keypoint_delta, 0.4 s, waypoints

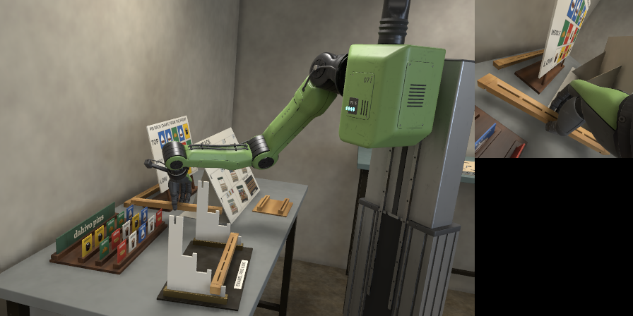R -172 487 1313, -2 100 1, 14 -1 99, 19, tips 14 30 125, 22 63 126, 5 66 125, -13 67 121. Base. Camera 552, 2 23 97, 100 -7 0

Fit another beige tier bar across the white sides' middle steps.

R456412445506497496479500465t502517495i498486495m499496499r500500500 B500500500
